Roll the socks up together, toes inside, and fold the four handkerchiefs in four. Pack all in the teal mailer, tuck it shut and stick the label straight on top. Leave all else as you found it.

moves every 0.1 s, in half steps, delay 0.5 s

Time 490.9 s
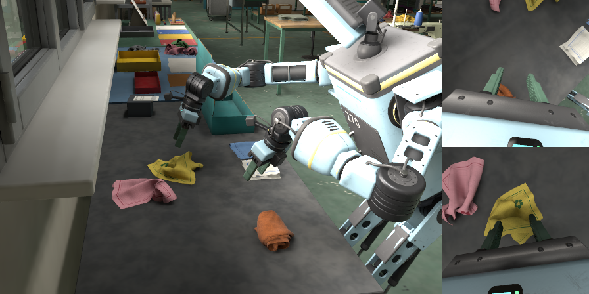C523 R463655612463593493482500598056e534608674 L526643532463586534569501573050e594614457

R467514499 L510502509
hold
R498500499
hold
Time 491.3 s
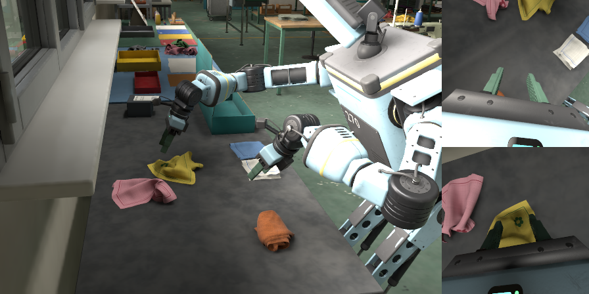C523 R451660613457590492482500598056e533611668 L529644535454579541567500574050e600617454

R500504500
R496516499500494500500
R494530500500488500500
R492538500500486500500
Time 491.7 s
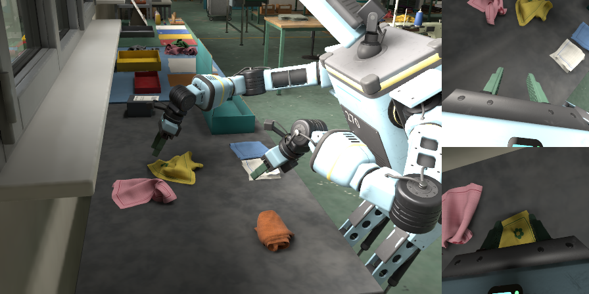C523 R445663613454588491482500598056e532612662 L531644537450575544566500575050e604618453

R492538500500484500497
R490538499500484500500
R492536500500486500500
R496522501
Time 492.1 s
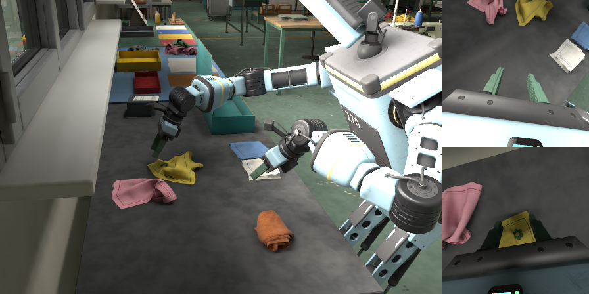C523 R444666613454588490477500597056e532614662 L531644537450575544566500575050e604618453

hold
L500500500
hold
R500502500
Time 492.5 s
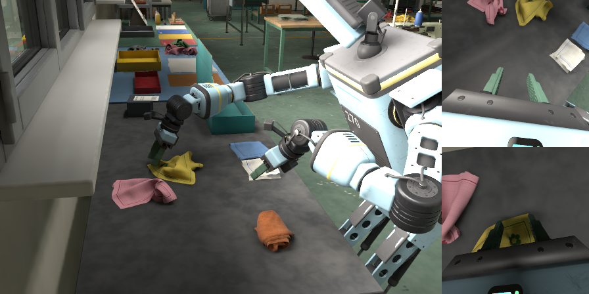C523 R442674613456588484466500594053e533618658 L531644537450575544566500575050e604618453

R500508500
R500512500500498500500
R500510500
R500508500
R500506500
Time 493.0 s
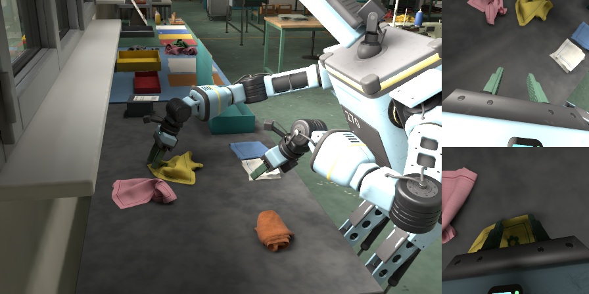C523 R442675613456588484466500594053e533618658 L531644537450575544566500575050e604618453

R500508500
hold
hold
hold
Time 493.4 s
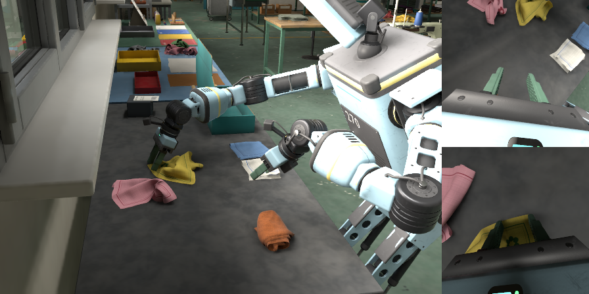C523 R442677613456588484465500594053e533619658 L531644537450575544566500575050e604618453

R500510500500500500495
R500508500
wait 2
R501508502502502499494
hold
